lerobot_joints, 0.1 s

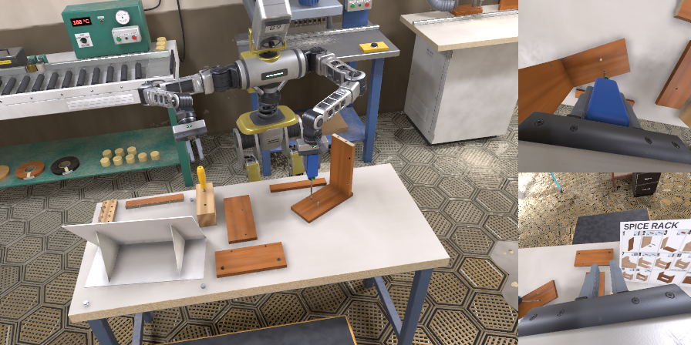R joints 93 90 -78 114 75 -60 -152, 485 -421 354, 75 0 -66, 0 -100 0, 20. L joints 92 9 -95 72 -86 86 52, 495 4 195, -1 0 -100, -18 -98 0, 42. Torso joints 461. Base. Camera 1689 -528 1194, -76 20 -62, 31 95 -7
{"right_j1.pos": 93.5, "right_j2.pos": 90.4, "right_j3.pos": -78.2, "right_j4.pos": 114.3, "right_j5.pos": 75.1, "right_j6.pos": -59.7, "right_j7.pos": -152.0, "right_grip.pos": 18, "left_j1.pos": 92.0, "left_j2.pos": 9.4, "left_j3.pos": -95.4, "left_j4.pos": 72.2, "left_j5.pos": -86.1, "left_j6.pos": 85.8, "left_j7.pos": 52.5, "left_grip.pos": 38, "t1.pos": 461.2, "forward.pos": 0.0, "left.pos": 0.0, "turn_left.pos": 0.0}

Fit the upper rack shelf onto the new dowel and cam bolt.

{"right_j1.pos": 93.5, "right_j2.pos": 90.5, "right_j3.pos": -78.1, "right_j4.pos": 114.5, "right_j5.pos": 75.1, "right_j6.pos": -59.7, "right_j7.pos": -151.9, "right_grip.pos": 18, "left_j1.pos": 93.8, "left_j2.pos": 9.9, "left_j3.pos": -94.4, "left_j4.pos": 73.1, "left_j5.pos": -85.0, "left_j6.pos": 87.3, "left_j7.pos": 52.4, "left_grip.pos": 29, "t1.pos": 461.1, "forward.pos": 0.0, "left.pos": 0.0, "turn_left.pos": 0.0}
